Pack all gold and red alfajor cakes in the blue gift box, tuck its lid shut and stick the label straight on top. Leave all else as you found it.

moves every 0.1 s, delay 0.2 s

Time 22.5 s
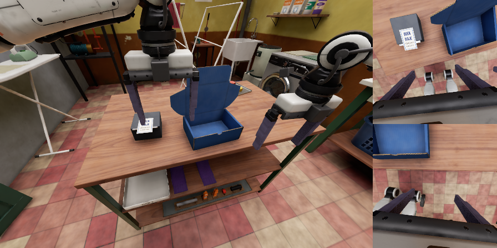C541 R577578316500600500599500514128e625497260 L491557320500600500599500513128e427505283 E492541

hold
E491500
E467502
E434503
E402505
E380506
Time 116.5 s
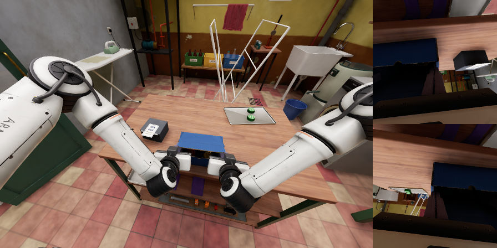C543 R544617334513552584402496518002e587531292 L497617341513552584401504513002e442528308 E506543

R500495501494500501500 L500495502494499501500e484495499
R500496501496500501500 L500497501496500500500e488500499
L500498501e494501499
hold
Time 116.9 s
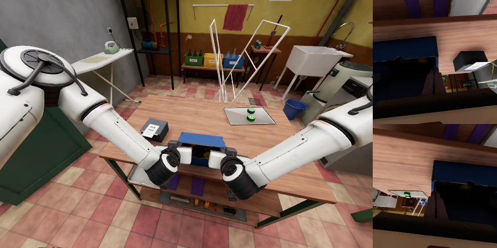C543 R544615334512561579402496518002e591525290 L497615341512561578401504512002e437524307 E506543

hold
hold
hold
R500500500500500500522
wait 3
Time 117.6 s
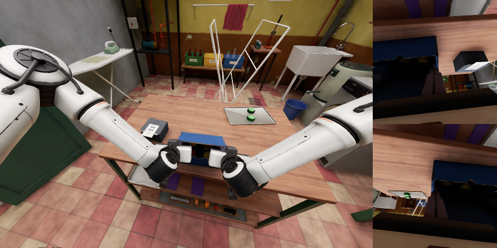C543 R544615334512562578402496518002e591523289 L497615341512562578401504512002e435523306 E506543

hold
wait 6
R501501500
hold
R500500500
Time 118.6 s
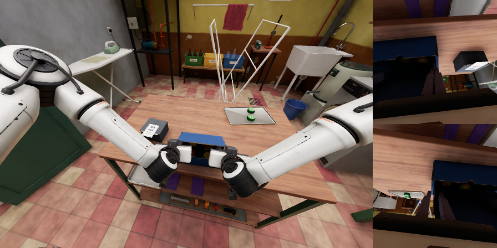C543 R544615334512561578402496518024e591523289 L497615341512562578401504512002e435523306 E506543

hold
R500499499
R499496494
R498491489
R497486482e498490499
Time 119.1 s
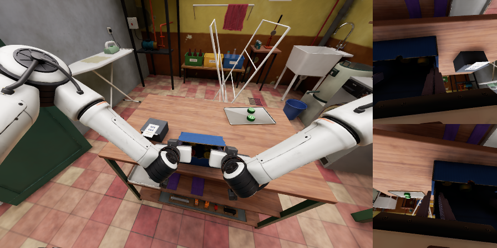C543 R544614334512561578402496518024e592523289 L497615341512562578401504512002e435523306 E506543

R497482478e498489498
R499485482e500491498
R502491488e502494498
R506496492e505495498
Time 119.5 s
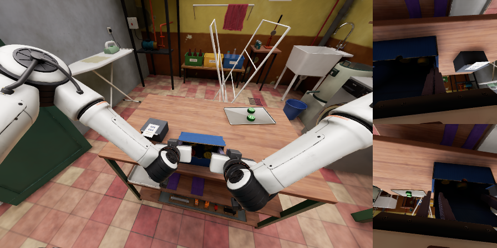C543 R543608325512561578402496518024e591520288 L497614341512562578401504512002e435523306 E506543

R511498495e512498495
R520499497500499500500e530505487
R526498497498498500500e545508477
R524489503495494499500e555497464
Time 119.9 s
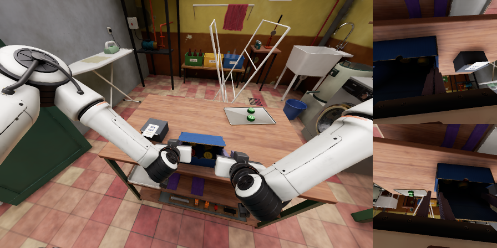C543 R547606322512562578402496518024e594518287 L497614341512562578401504512002e435523306 E506543

R516478511491488499500e554487451
R506475516490486499500e541486455
R497476520490485498500e525492469
R485480527490484498500e504491490
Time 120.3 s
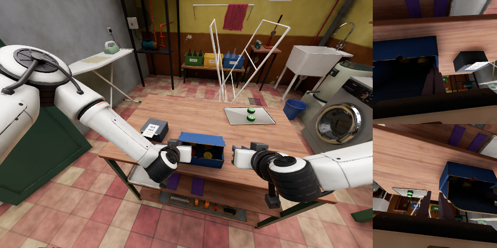C543 R556600325503569572400498506024e616517271 L497615341512562578401504512002e435523306 E506543

R474483529490484498500e486484508
R466486518490485497500
R463488502490485497500
R464491487490485498500
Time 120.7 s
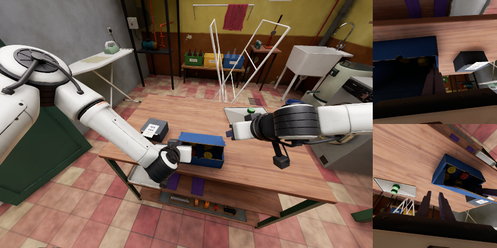C543 R548591336490579560402501483024e619511265 L497615341512562578401504512002e435523306 E506543

R468494478492487499500
R479503478495492499500e491494505
R490513482497496499500e495499504
R496516486e499503503
